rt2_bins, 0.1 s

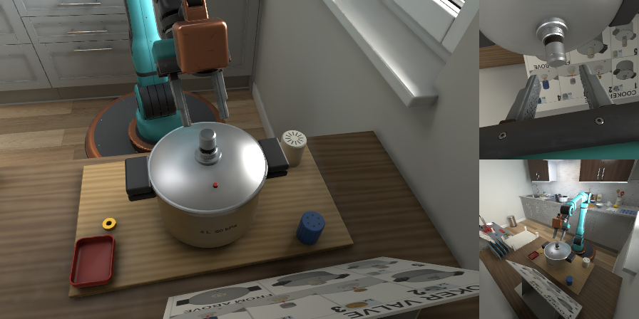R 677 -92 255, 67 -10 -73, 15 99 0, 52. Camera 1046 -265 614, -55 37 -75, 50 86 6

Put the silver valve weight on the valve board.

0 130 128 121 128 128 128 135
